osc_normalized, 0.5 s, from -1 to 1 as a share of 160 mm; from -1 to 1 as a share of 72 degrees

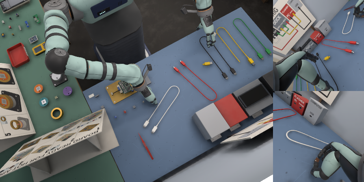R 604 -28 4, -5 17 -98, 100 1 -4, 9, tips 14 24 90, 15 54 91, 5 36 62. L 492 305 104, -1 0 -100, -100 0 1, 81, tips 13 10 103, 18 -89 104, 3 -90 105. Base. Camera 846 -132 1000, -29 5 -95, 46 88 -10

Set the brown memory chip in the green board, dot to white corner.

[0.000, 0.000, 0.000, 0.000, 0.000, 0.000, 0.99, 0.000, 0.015, -0.002, 0.002, -0.039, 0.001, 0.000, 0.000, 0.000, 0.000, 0.000, 0.000, 0.000, 0.000, 0.000, -1.00, 0.000, 0.000, 0.000, 0.000, 0.000, 0.000, 0.000, 0.000, 0.000, 0.000, 0.000, 0.000]
